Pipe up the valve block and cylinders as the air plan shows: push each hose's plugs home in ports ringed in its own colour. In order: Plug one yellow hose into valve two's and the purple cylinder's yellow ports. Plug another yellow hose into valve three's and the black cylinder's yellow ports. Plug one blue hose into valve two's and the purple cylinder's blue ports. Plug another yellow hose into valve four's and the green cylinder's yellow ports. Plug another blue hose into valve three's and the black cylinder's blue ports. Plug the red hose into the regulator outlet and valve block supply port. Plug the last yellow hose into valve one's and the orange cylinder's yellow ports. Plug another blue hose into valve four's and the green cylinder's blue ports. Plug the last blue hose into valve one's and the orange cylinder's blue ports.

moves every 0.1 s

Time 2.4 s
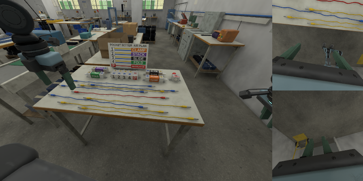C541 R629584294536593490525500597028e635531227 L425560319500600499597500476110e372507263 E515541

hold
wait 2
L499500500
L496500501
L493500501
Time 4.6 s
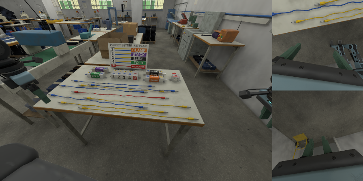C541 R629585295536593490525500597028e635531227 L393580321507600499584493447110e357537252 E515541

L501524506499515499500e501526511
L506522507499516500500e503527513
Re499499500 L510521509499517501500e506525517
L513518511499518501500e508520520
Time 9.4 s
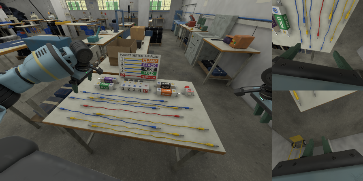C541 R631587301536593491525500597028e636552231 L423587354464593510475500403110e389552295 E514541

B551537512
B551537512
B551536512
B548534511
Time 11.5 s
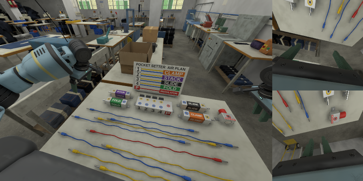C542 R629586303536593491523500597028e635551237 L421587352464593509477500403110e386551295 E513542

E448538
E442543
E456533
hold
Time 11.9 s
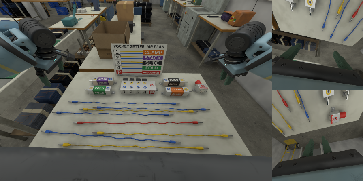C551 R610583331537593499502500600028e629547267 L395583334463593501498500400110e374548271 E501551

hold
hold
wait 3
B499500500
B492500500
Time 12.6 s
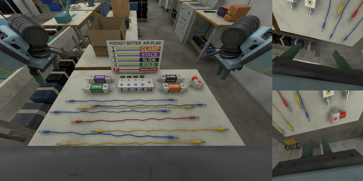C552 R608582333537593500500500600028e628547270 L393582332463593500500500400110e373547268 E500552

B482500500
B475500500
B479500500
hold
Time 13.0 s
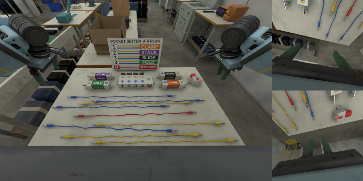C552 R608582333538593500500500600028e628547269 L393582332463593500500500400110e373547268 E500552

hold
hold
hold
hold
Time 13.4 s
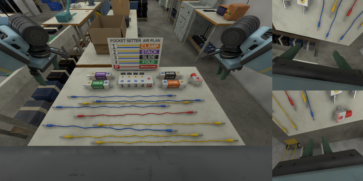C552 R608582333538593500500500600028e628547269 L393583332463593500500500400110e373547268 E500552

hold
hold
hold
hold
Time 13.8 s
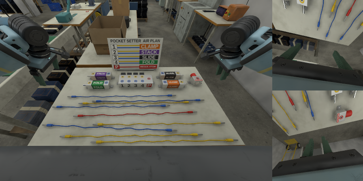C552 R608582333537593500500500600028e628547269 L393582332463593500500500400110e373547268 E500552

hold
R496493492500500498500e502490498 L503493492500500502460e497490497
R491488483500500495500e505480495 L506489483500500505460e495480494
R485493469500500493500e507476491 L511494468500500507460e492478489
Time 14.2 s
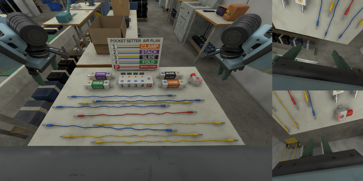C552 R606580329541591500499500600028e629543268 L395580329459591500500500400096e372543267 E500552

R480504456500500491500e507478490 L515504456500500508460e491481486
R477511452500500491500e503482494 L517512452500500509460e493483488
R477517452500500491500e499485500 L517518451499499510461e497486493
R478520454500501490500e494488507 L517521454499499509500e502489500
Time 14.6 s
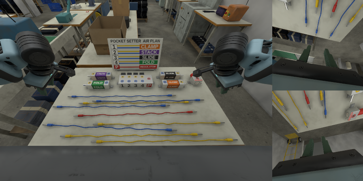C552 R598583313551586501499499600028e631535266 L401583312448586501500501400045e369536263 E500552

R478523454499501490500e488492514 L517524455499500509500e505493506
R478525456499500491500e482493521 L516526456500500510500e510495512
R478529458500500491500e473491528 L516530457499499510500e516499521
R479533460500500490500e462491535 L516533460499499509500e525499530
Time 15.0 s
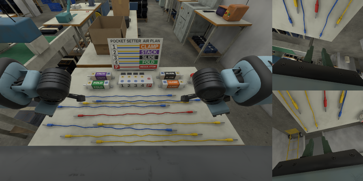C552 R588593293564577501499500600028e623531275 L407594292436577501500501400028e373534268 E500552

R482535464499500491500e454495539 L513536464499499509500e530500533
R486534472499501493500e456504533 L509535472499500507500e530510530
R491532480500501495500e465517524 L507532480500500505500
R495526488500500497500 L505525488
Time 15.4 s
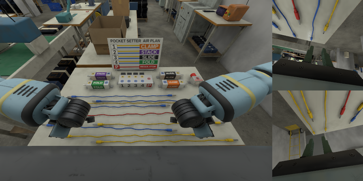C552 R581610278574567500500500600028e605533289 L412610277426567500500500400028e385537280 E500552

R497519495 L503518495
R498510499 L501510499
L500503500499500500500
R500500500
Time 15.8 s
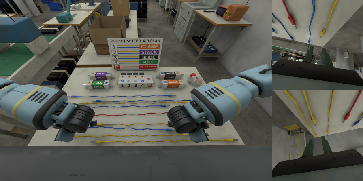C552 R580615276575567501500500600028e602537291 L413615275426567500501500400028e386541282 E500552

L500500500500500500500
L500501499
L499510494
L498519489
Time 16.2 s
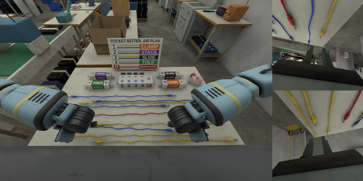C552 R580615276574567500500500600028e602537291 L413617274426567500500500400028e386543282 E500552

L498519489
L498514492
L499507496
hold
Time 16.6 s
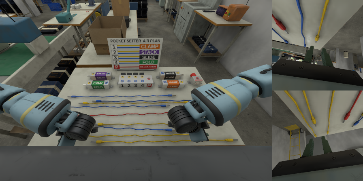C552 R580615276574567500499500600028e603537290 L412623271426567500500500400028e387547282 E500552

hold
hold
hold
R497510500 L500502502
R494521500 L499504505
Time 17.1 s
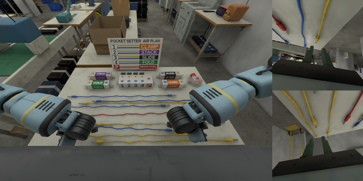C552 R579618276574567500500500600028e602538291 L412623271426567500500500400028e387548283 E500552

R494525500 L499508505500499500500
R495525500 L499511504
R497526500 L500517502
R499524500 L500520501
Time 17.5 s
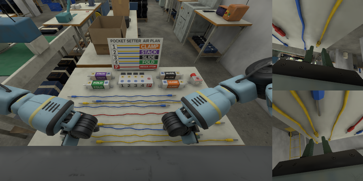C552 R578628276575567500500500600028e597547293 L412628273426567499501500400028e388550283 E500552

R500517500 L500517500
R499509500 L500509500
R499504500 L500504500
hold
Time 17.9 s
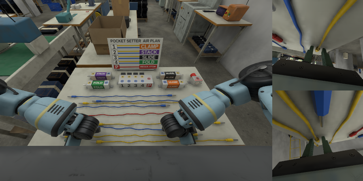C552 R577633276574567500499500600028e596551293 L412633273426567499501500400028e389553283 E500552

hold
R500501500
R500502500
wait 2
R500502500500500501472 L500500500500499500472
hold
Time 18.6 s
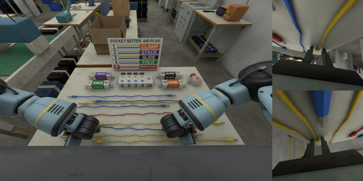C552 R577633276574567501499499600015e596551293 L412633273426567499502500400028e389553283 E500552

L500500500500500500500
hold
hold
hold
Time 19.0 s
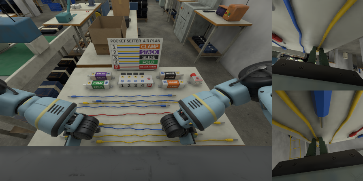C552 R577633276574567501499499600012e596551293 L412633273426567499502500400011e389553283 E500552

hold
hold
R501495500 L501493501e500493501
R501482500500501500500 L501480500500499500500e496486499
R500466500502507502500 L501466500502493498500e487476493
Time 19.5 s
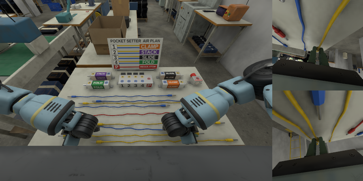C552 R577628276574567500501499600012e597548293 L412627273426567498504500400011e388551283 E500552

R499454500505517505500e525464489 L500455500505484495500e477469483
R499449504507523507500e531460482 L501449505507478493500e472466476
R498449510508524508500e532462477 L502448511508476492500e473467473
R498450517508525509500 L502450520508476491500e479467474
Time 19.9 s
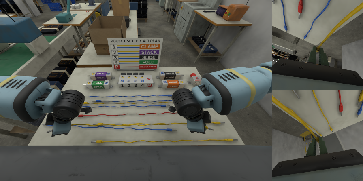C552 R576606280562577485534491593012e610532286 L413605276438577484536509407011e378537274 E500552

R497453525509524509500 L502453529508477490500e486465478
R497458534509523510500 L503457538509478489500e492473483
R497464541510522510500 L503462547510479489500e497482489
R492472548511521510500 L503471554510480489500e501487497
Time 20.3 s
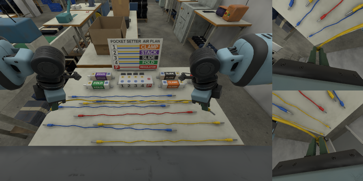C552 R575588295542588478566487574012e619522276 L414588294459588477566512426011e373524266 E500552

R486481552511519511500 L503480558510482489500
R476486555512517510500 L502486560511485489500
R466496553511515510500e475498520 L502496559511487490500
R458500551511512509500e469498523 L502500558510489491500
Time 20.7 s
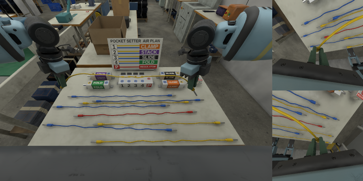C552 R563583318523596484584488553012e613520280 L415583320478596484583510445011e376523269 E500552

R454502549511510508500 L501502555510491491500
R451504546510509508500 L501502552510492491500
R449503544510507508500 L501502549510493492500
R447503543511506507500e459504519 L501502548510495493500
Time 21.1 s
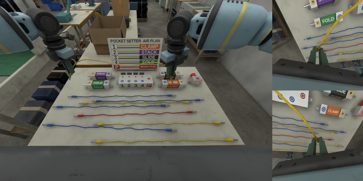C552 R542583338510599497592492539012e598522290 L416583342492600496590505457011e382526276 E500552

R446503542511506507500e456503517 L500502546510496493500
R446502540511505507500e455505515 L500502544510496493500
R445502538511504507500e455510513 L501503543511497493500
R444504537512504507500e453510510 L501504542512498493500
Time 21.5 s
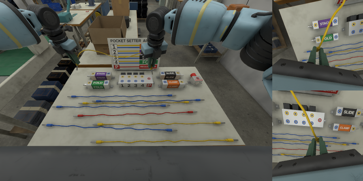C552 R519582355500599512595497531012e578524297 L416582362504599511593501462011e388528282 E500552

R443508537514503507500e452513508 L500507542513499492500
R444511536516502508500e457515505 L501510540514500491500
R443518535519501509500e460518503 L502517538517501491500
R453523530522499508500e476516501 L502524532521504491500
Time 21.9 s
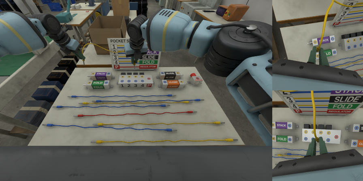C552 R498587370490594532596501527012e559530299 L416587377515594530593497462011e391535285 E500552

R469528519525497508500 L502529521524507490500
R483532509523496507500 L503532510522508491500
R492531503519494505500 L503529504519507493500
R497527500513495503500 L503527501513506496500
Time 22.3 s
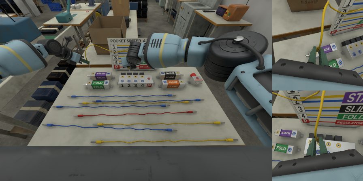C552 R489600376479576561594500533012e561535300 L417600383532576556588499452011e382547278 E500552

R499522499 L501523500506503499500
R499515499e498506500 L501516500
R499507499e496501500
L500502499
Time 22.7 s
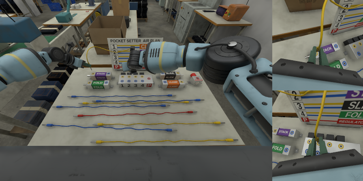C552 R489605375477574563594500534012e561538300 L418605383533574558587500450011e381551277 E500552

R500501500500500500500
hold
hold
R499508499501500500500 L500512498501500499500
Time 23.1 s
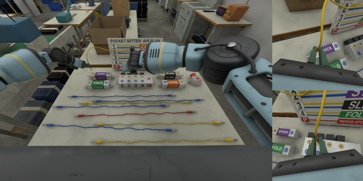C552 R488605376477574563594500534012e561539300 L417606383533574558587500450011e381551277 E500552

R497516498502500501500 L500523496e499509498
R498516498 L500522497501500499500e500507499
R499509499 L500511500
R500507500 L500508500
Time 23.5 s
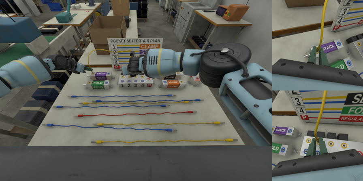C552 R488611375477573564594500534012e560542300 L417614382534573559587500450011e381554277 E500552

R500507500 L500507500
R500504500 L500504500
hold
hold
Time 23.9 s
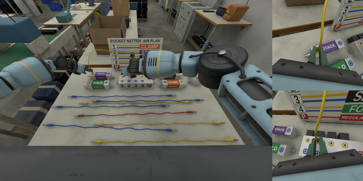C552 R488613375477573564594500534012e560544300 L417615382534573559587500450011e382556277 E500552

R500505500 L500506499
R500511500499500499500 L500512499499500501500
R501515500498500499500 L500517499498500501500
R501520500 L500521500496501501500
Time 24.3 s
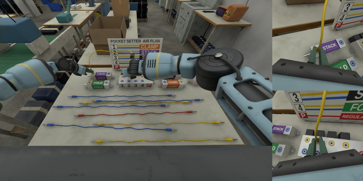C552 R488615376477573564594500534012e559546301 L417618383534573559587500450011e383557278 E500552

R501522501497500499500 L499523499
R502526500496500499500 L499528499495500501500
R502529500495501499500 L499529499
R502531500494501498500e492512499 L499527499495501502500
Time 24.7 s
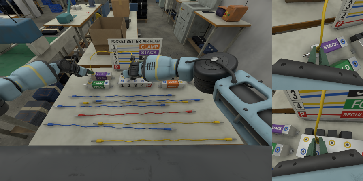C552 R487619377476573564594501534012e558549302 L417621384535573559587500450011e384560280 E500552

R502525501 L499528498
R502522501
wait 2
R502523501 L499528498
R502522500 L499527498
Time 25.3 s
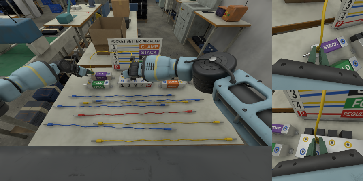C552 R487619377476573564594501534012e557549302 L417621384535572560586500450012e384560280 E500552

R502517500496500498500 L499521498494500502500
R501511500497500498500 L499514499496500502500
R501504500498500498500 L500506499497500502500
R500499500499500499500 L500500500499500501500
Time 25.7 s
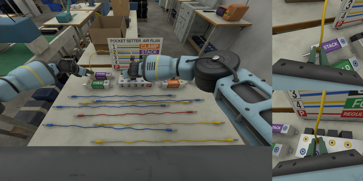C552 R488618375477573564594500534012e559547300 L417620382534573559587500450012e383559277 E500552

R500498500500500499500 L500498500
hold
hold
R500499499 L500499499
hold
